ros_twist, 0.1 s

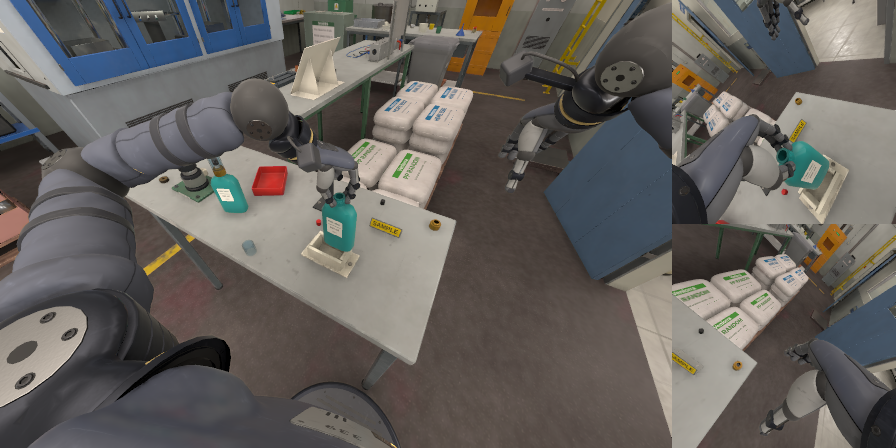R 586 -122 1155, 0 0 -100, 100 0 0, 96, tips 15 -12 123, 21 106 124, 4 106 125, -13 107 122, -28 104 102. L 446 168 1087, 1 -4 -100, -81 58 -4, 15, tips 16 -33 123, 23 -63 125, 7 -65 125, -10 -42 56, -22 -42 51. Camera 122 33 1398, 61 27 -74, 40 -92 0

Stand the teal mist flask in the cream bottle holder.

right_twist: {linear: {x: 0.000, y: 0.000, z: 0.000}, angular: {x: 0.00, y: 0.00, z: 0.00}}
right_gripper: {position: 0.096}
right_thumb: {thumb_x: 0.000, thumb_y: 0.000, thumb_z: 0.000}
right_index: {index_x: 0.000, index_y: 0.000, index_z: 0.000}
right_middle: {middle_x: 0.000, middle_y: 0.000, middle_z: 0.000}
right_ring: {ring_x: 0.000, ring_y: 0.000, ring_z: 0.000}
right_little: {little_x: 0.000, little_y: 0.000, little_z: 0.000}
left_twist: {linear: {x: -0.010, y: 0.064, z: -0.029}, angular: {x: 0.00, y: 0.00, z: 0.00}}
left_gripper: {position: 0.001}
left_thumb: {thumb_x: 0.000, thumb_y: 0.000, thumb_z: 0.000}
left_index: {index_x: 0.000, index_y: 0.000, index_z: 0.000}
left_middle: {middle_x: 0.000, middle_y: 0.000, middle_z: 0.000}
left_ring: {ring_x: 0.000, ring_y: 0.000, ring_z: 0.000}
left_little: {little_x: 0.000, little_y: 0.000, little_z: 0.000}
